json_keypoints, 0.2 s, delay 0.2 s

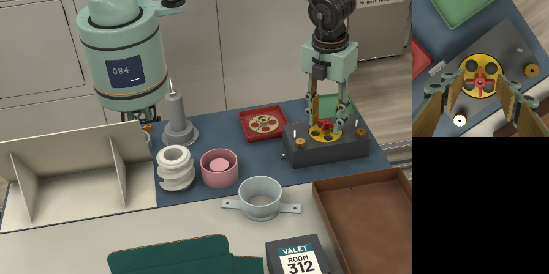R 678 562 108, 0 0 -100, 71 70 0, 60. Camera 1817 169 1037, -78 4 -63, 13 99 -10
{"arm": {"points": [678.1, 562.0, 228.0, 649.2, 533.9, 108.2, 706.1, 589.6, 107.8]}}

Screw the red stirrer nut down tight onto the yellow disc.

{"arm": {"points": [678.1, 562.1, 228.1, 658.9, 537.3, 108.2, 696.6, 586.3, 108.0]}}
